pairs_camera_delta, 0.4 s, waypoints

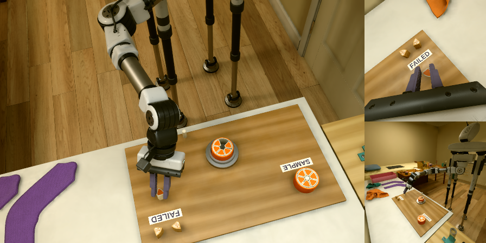R -58 184 939, -6 89 45, -97 -15 17, 21. Camera 963, -8 -51 -85

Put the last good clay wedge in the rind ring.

position x=+33 y=-48 z=-25 rotation rx=-0.1 ry=-3.0 rz=-4.9 grip=-2
